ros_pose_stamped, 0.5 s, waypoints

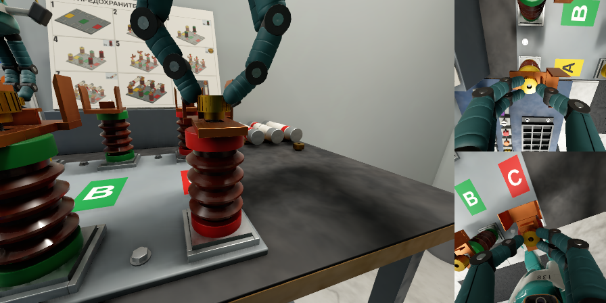R 325 -104 152, 2 0 -100, -48 -88 -1, 18, tips 0 -18 145, 12 17 146, -12 17 147. L 620 138 152, -1 1 -100, -98 19 1, 16, tips 0 17 145, 12 -17 146, -12 -16 146. Base. Camera 179 -43 143, 85 -44 -29, -46 -89 0
right_pose: {position: {x: 0.3255, y: -0.1042, z: 0.1524}, orientation: {x: -0.969, y: 0.246, z: -0.011, w: 0.003}}
right_gripper: {position: 0.0182}
right_thumb: {thumb_x: 0.0000, thumb_y: -0.0184, thumb_z: 0.1450}
right_index: {index_x: 0.0115, index_y: 0.0166, index_z: 0.1459}
right_middle: {middle_x: -0.0115, middle_y: 0.0173, middle_z: 0.1465}
left_pose: {position: {x: 0.6200, y: 0.1380, z: 0.1520}, orientation: {x: 0.636, y: -0.772, z: -0.004, w: 0.000}}
left_gripper: {position: 0.0165}
left_thumb: {thumb_x: 0.0000, thumb_y: 0.0171, thumb_z: 0.1445}
left_index: {index_x: 0.0115, index_y: -0.0169, index_z: 0.1464}
left_middle: {middle_x: -0.0115, middle_y: -0.0160, middle_z: 0.1456}
base: {forward: 0.0000, left: 0.0000, turn_left: 0.000}

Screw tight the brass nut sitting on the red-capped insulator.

right_pose: {position: {x: 0.3258, y: -0.1056, z: 0.1523}, orientation: {x: -0.673, y: 0.740, z: -0.010, w: 0.007}}
right_gripper: {position: 0.0027}
right_thumb: {thumb_x: 0.0000, thumb_y: -0.0130, thumb_z: 0.1434}
right_index: {index_x: 0.0115, index_y: 0.0135, index_z: 0.1450}
right_middle: {middle_x: -0.0115, middle_y: 0.0125, middle_z: 0.1448}
left_pose: {position: {x: 0.6206, y: 0.1372, z: 0.1569}, orientation: {x: 0.874, y: -0.486, z: -0.004, w: 0.003}}
left_gripper: {position: 0.0248}
left_thumb: {thumb_x: 0.0000, thumb_y: 0.0208, thumb_z: 0.1446}
left_index: {index_x: 0.0115, index_y: -0.0212, index_z: 0.1465}
left_middle: {middle_x: -0.0115, middle_y: -0.0197, middle_z: 0.1457}
base: {forward: 0.0000, left: 0.0001, turn_left: 0.000}
